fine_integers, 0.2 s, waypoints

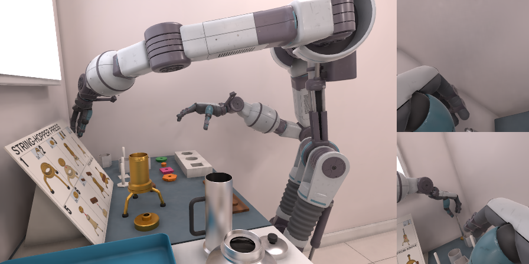R 473 -79 1030, 38 76 -53, 92 -25 30, 119, tips 21 -14 152, 30 130 154, 6 130 155. L 969 59 999, 25 9 -96, -76 64 -14, 27, tips 22 -34 153, 30 -82 155, 6 -82 155. Base. Camera 261 1010 1192, 16 -97 -19, -99 -17 -1
47282,-7943,102963,-18298,-16596,-12830,11900,2129,-1360,15190,2993,12962,15359,577,13029,15450,96930,5945,99873,-12278,25930,-369,2745,2167,-3402,15307,2981,-8181,15472,560,-8194,15474,0,0,0

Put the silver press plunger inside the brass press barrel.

47245,-7899,102982,-18284,-16598,-12836,11900,2125,-1353,15192,2996,12954,15362,572,13023,15453,97079,5892,96077,-12014,25959,-405,2766,2178,-3373,15313,2979,-8185,15470,562,-8132,15427,-12,4,2
